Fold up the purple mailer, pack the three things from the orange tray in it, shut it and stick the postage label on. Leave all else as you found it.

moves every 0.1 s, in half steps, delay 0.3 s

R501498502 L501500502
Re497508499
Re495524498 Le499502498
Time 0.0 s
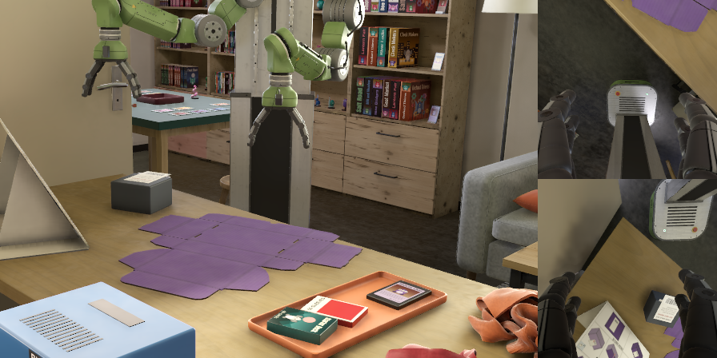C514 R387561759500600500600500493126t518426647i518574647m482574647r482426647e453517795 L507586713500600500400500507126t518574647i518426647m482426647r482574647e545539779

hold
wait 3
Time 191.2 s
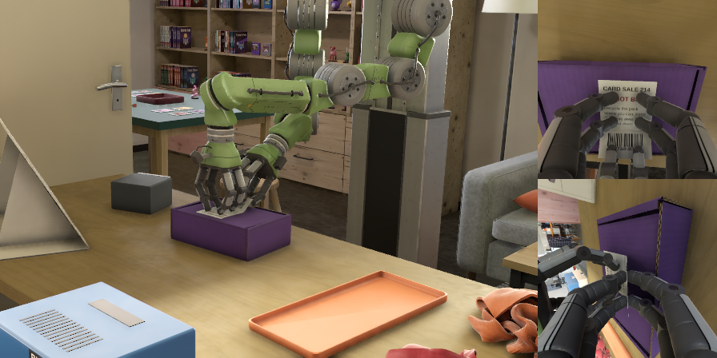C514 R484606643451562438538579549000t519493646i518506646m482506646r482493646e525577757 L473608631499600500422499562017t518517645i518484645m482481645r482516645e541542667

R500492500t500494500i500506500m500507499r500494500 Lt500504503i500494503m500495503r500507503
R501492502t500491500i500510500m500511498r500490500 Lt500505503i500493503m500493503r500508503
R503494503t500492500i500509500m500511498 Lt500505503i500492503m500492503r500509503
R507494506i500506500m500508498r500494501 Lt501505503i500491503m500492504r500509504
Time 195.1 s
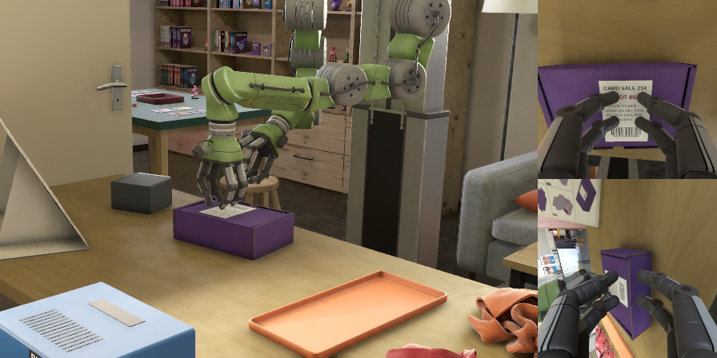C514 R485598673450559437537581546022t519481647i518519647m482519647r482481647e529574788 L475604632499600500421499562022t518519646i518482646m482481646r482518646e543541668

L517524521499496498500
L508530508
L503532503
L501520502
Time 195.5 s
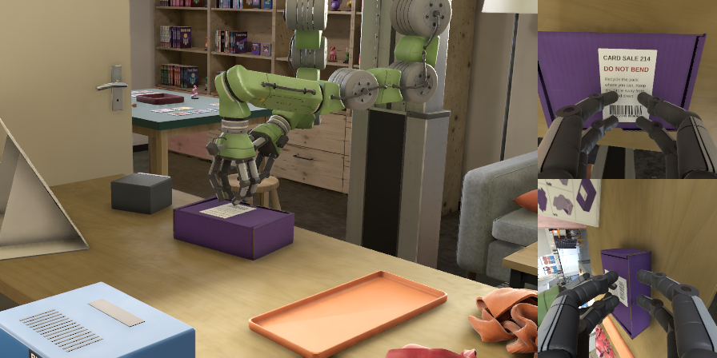C514 R486598673450559437537581546022t519481647i518519647m482519647r482481647e529574788 L481605640499600500419499559023t518520646i518480647m482480647r482520647e550545674

hold
hold
hold
L503506501t500508501i500493501m500493500r500507500
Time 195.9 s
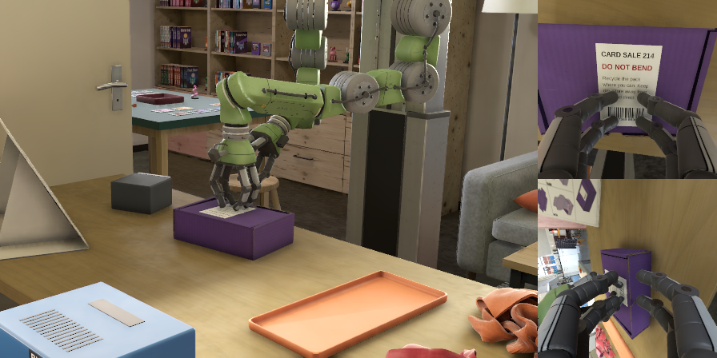C514 R486598673450559437537581546022t519481647i518519647m482519647r482481647e529574788 L481608640499600499419500558023t518519646i518480646m482480646r482520647e551547675

L503496501t500511501i500489501m500489500r500511500
L503480501t500512501i500487501r500512500
L504464500t500508500i500489500m500496500r500505500
L513448495t500501500i500498500r500501500
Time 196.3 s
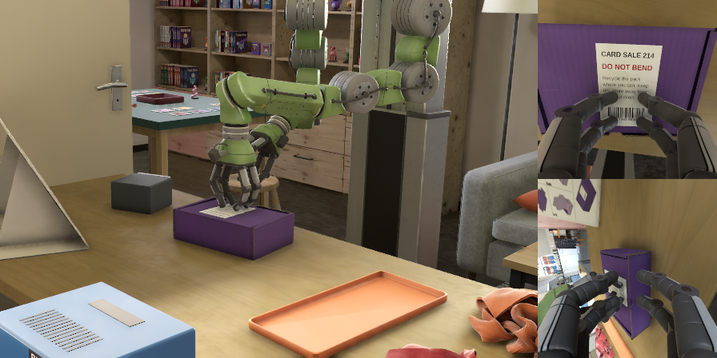C514 R486598673450559437537581546022t519481647i518519647m482519647r482481647e529574788 L481608640499600499419500558027t518522646i518479646m482478647r482522647e551547675

L524442486t500497500i500502500r500498500
L535432475i500504500m500501500
Re499502498 L539428469e517456489
Re499504498 L536434472e515458489
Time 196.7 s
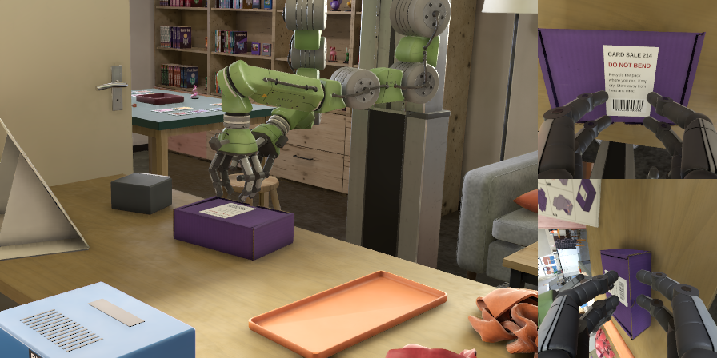C514 R485598673450559437537581546022t519481647i518519647m482519647r482481647e529574788 L483600639499600499419500558047t518531647i518468647m482471647r482530647e551545675

L530446479e510476492
L517470489e504492494
Le498496496
hold
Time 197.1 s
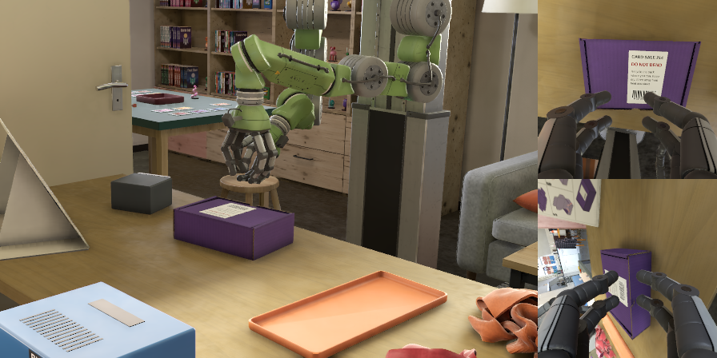C514 R485598673450559437537581546022t519481647i518519647m482519647r482481647e529574788 L490586633499600500419500558041t518528647i518471647m482472647r482529647e555537673

L503500501
hold
hold
hold
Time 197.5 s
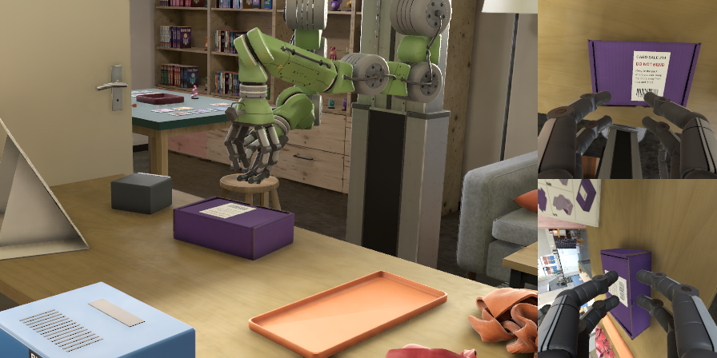C514 R485598673450559437537581546022t519481647i518519647m482519647r482481647e529575788 L491584632500600500419500558041t518528647i518471647m482472647r482528647e556536672

hold
hold
hold
hold
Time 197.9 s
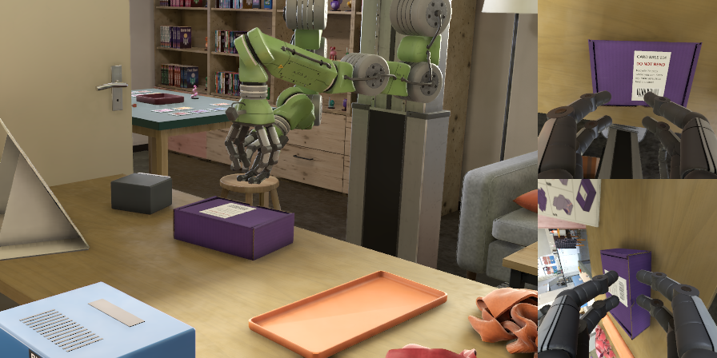C514 R485598673450559437537581546022t519481647i518519647m482519647r482481647e529575788 L491584632500600500419500558041t518528647i518471647m482472647r482528647e556536673

hold
hold
hold
hold
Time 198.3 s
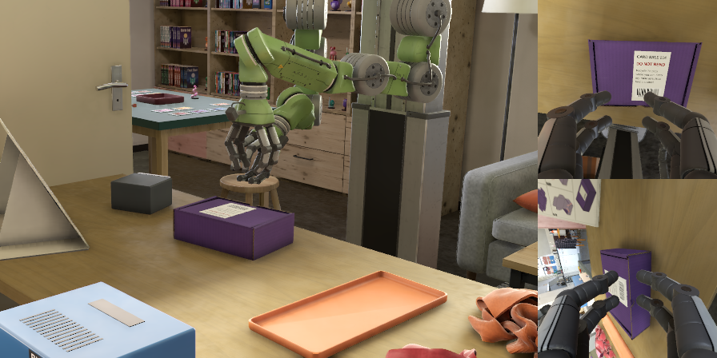C514 R485598673450559437537581546022t519481647i518519647m482519647r482481647e529575788 L491584632500600500419500558041t518528647i518471647m482472647r482528647e556536673

done
